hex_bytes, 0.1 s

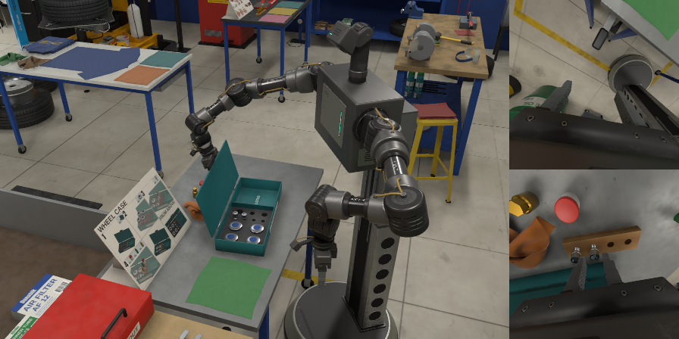R -189 1243 1882, 34 94 -6, 19 0 98, 30. L 187 1097 1091, 0 100 0, 2 0 100, 79. Base. Camera 2168, -1 54 84, 100 2 0

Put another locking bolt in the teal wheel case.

7F780383D800800800B9C800800800800800800479800800800
